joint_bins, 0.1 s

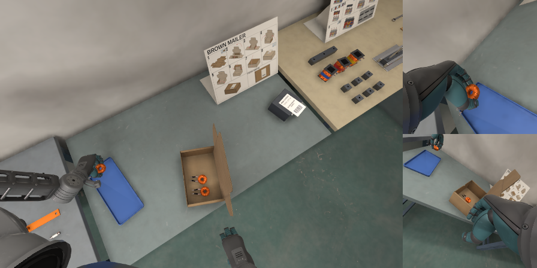R joints -14 58 -67 132 160 44 -135, 150 -108 955, 0 0 -100, 70 71 0, 37, tips 15 21 124, 21 72 125, 4 73 125, -12 73 122. L joints -46 78 -32 108 148 48 -40, 175 500 877, 1 1 -100, -80 -60 -1, 38, tips 16 -18 124, 21 -72 126, 4 -72 126, -13 -65 121. Torso joints 599. Base. Head 26 69. Camera 210 25 1737, 33 16 -93, 44 -90 0

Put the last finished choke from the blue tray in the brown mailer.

128 128 128 128 128 128 128 98 128 128 128 128 128 128 128 128 128 128 128 128 128 135 128 140 131 136 123 63 128 128 128 128 128 128 128 128 128 128 128 128 128 128 128 128 128 128
